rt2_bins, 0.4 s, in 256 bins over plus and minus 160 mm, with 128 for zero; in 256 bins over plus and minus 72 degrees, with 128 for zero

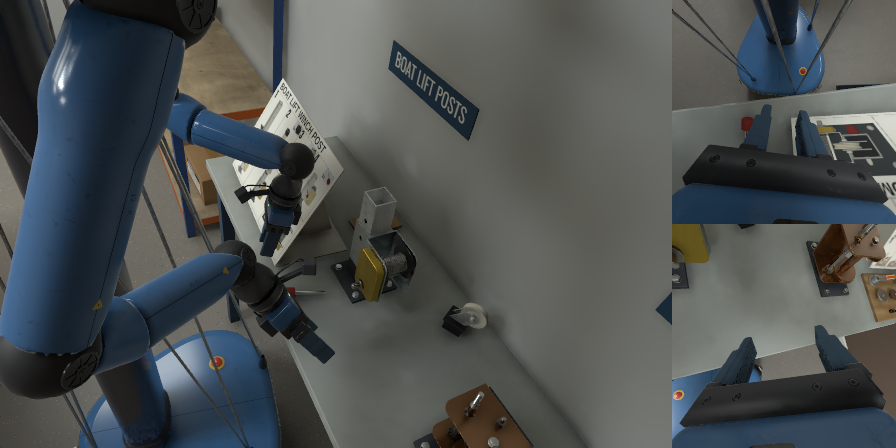R 272 -222 124, 60 -30 -74, 9 -90 43, 83. L 227 58 98, -26 -5 -96, 12 99 -9, 36. Base. Camera 105 -684 883, 26 68 -69, 96 -26 10

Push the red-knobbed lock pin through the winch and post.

0 128 128 128 128 128 128 31 103 210 117 157 133 108 158 128 128 128
